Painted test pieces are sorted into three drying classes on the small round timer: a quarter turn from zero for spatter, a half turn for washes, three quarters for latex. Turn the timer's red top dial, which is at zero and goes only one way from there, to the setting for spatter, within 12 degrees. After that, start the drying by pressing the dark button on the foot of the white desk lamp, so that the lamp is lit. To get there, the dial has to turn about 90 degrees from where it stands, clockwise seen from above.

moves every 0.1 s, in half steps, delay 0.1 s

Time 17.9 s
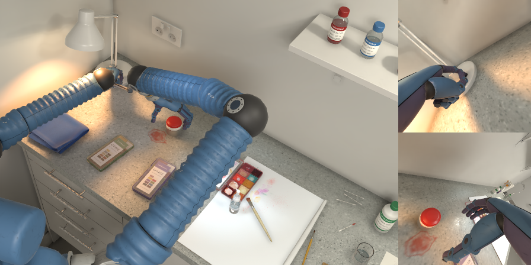C548 R495818550501600501600499496100t515484642i523598642m506599642r490599638e543716463 L437846615501598521497521402000t535410607i529381641m505469568r491471561e351796488

L498510497499500498500
L498496497500500500500
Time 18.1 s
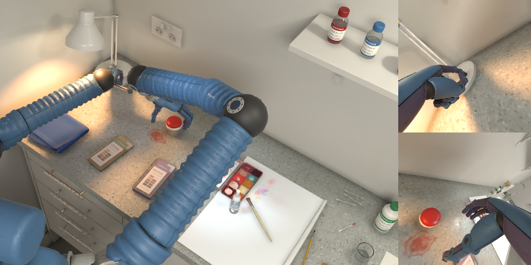C548 R495818550501600501600499496100t515484642i523598642m506599642r490599638e543716464 L437847615501598522497522402000t535410607i529380641m505469568r491471561e351796488

hold
Li500503502
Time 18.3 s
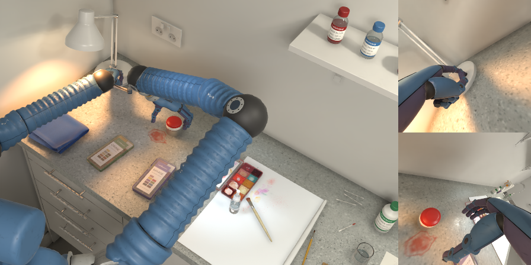C548 R495818550501600501600499496100t515484642i523598642m506599642r490599638e543716464 L437846615501597523497523403000t535410607i529380641m505469568r491471561e351797488

hold
L498496497
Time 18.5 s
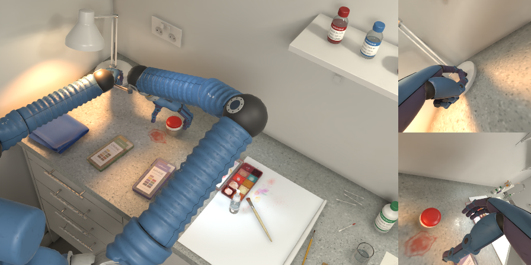C548 R495818550501600501600499496100t515484642i523598642m506599642r490599638e543716464 L437846615501598522497522403000t535410607i529381642m505469568r491471561e351797488

Li501502501
L498496497497500499500i501501500
L498486497
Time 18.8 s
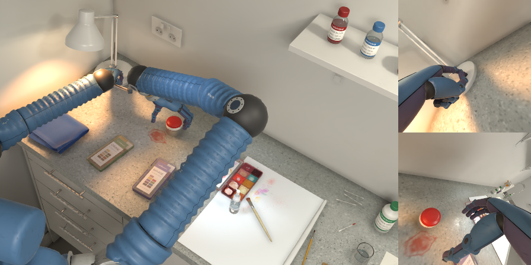C548 R495818550501600501600499496100t515484642i523598642m506599642r490599638e543716464 L437846615501598522497522403000t535410607i530381642m505469568r491471561e351796488

L498470497
L499454489i500502501
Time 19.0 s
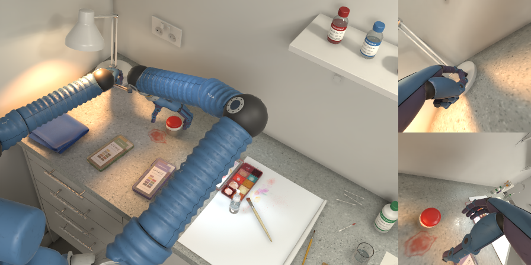C548 R495818550501600501600499496100t515484642i523598642m506599642r490599638e543716464 L437846615501598521497521402000t535410607i530381642m505469568r491471561e351796488

L500446479i499501500
L502446455i499500500
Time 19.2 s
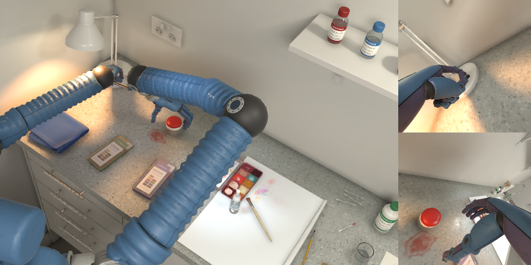C548 R495818550501600501600499496100t515484642i523598642m506599642r490599638e543716464 L437842615501598521497521402000t535410607i530382642m505469568r491471561e350794488

L505450433e460482502
L504462422e458484503
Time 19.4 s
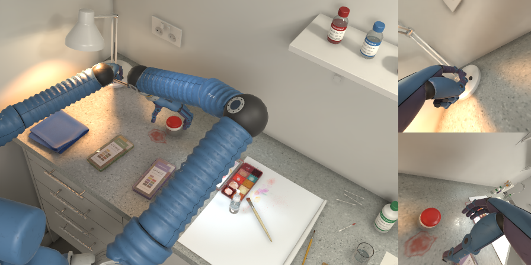C548 R495818550501600501600500496100t515484642i523598642m506599642r490599638e543716463 L437836611501598521497521402000t535410607i529383642m505469568r491471561e346793488

L505472424e463482500
L506480437e475472500
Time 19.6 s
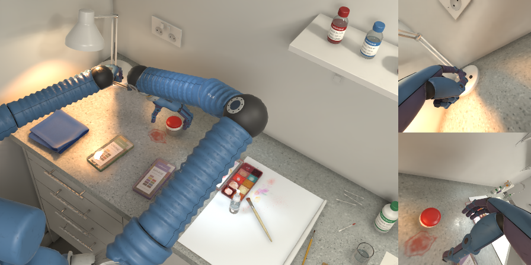C548 R494818550501600501600499495100t515484642i523598642m506599642r490599638e543716463 L438832603501598522497522402000t535410607i529382642m505469568r491471561e340790489

L505486451e487472501
L502494471
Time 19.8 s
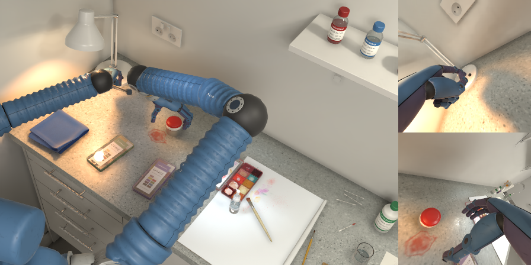C548 R494817550501600501600499496100t515484642i523598642m506599642r490599638e543716463 L439830596501598522497522402000t535410607i529382642m505469568r491471561e335787488

L499494487
hold
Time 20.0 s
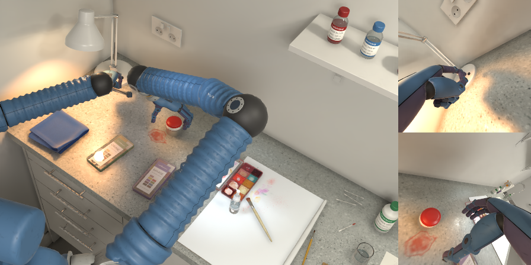C548 R495818550501600501600499496100t515484642i523598642m506599642r490599638e543716464 L439830593501598522497522402000t535410607i529382642m505469568r491471561e333785488

hold
hold
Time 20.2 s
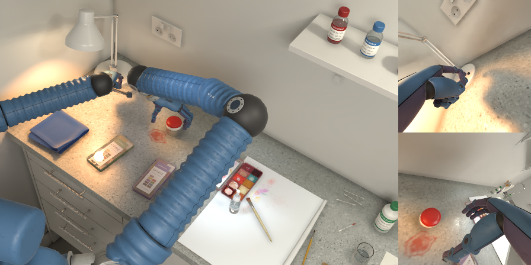C548 R495818550501600501600499496100t515484642i523598642m506599642r490599638e543716464 L439830593501598521497521402000t535410607i529382642m505469568r491471561e333785488

Lt500501502
Lt499515516i499501500m500501509r500501503
